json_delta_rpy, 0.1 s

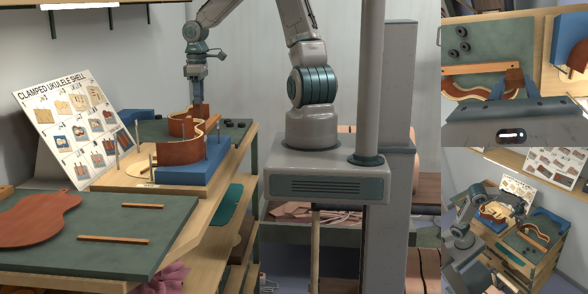R 438 -242 1031, 0 0 -100, 0 100 0, 41. Base. Camera 33 1357 1346, 20 -94 -28, -98 -20 -4

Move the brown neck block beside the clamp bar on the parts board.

{"arm": {"position": {"x": -15.3, "y": 4.5, "z": -13.8}, "grip": 0.28}}
